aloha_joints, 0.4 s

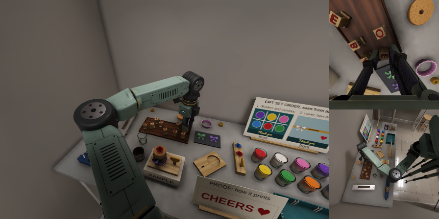R joints -60 100 88 99 79 90 -106, 732 85 46, 0 0 -100, 92 -40 0, 23. Torso joints 618. Base. Camera 237 28 540, 74 26 -62, 33 -94 0
[-1.046, 1.753, 1.534, 1.736, 1.383, 1.578, -1.852, 0.20, 0.618, 0.000, 0.000, 0.000]

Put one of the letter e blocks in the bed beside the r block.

[-1.046, 1.758, 1.529, 1.734, 1.377, 1.583, -1.850, 0.13, 0.618, 0.000, 0.000, 0.000]
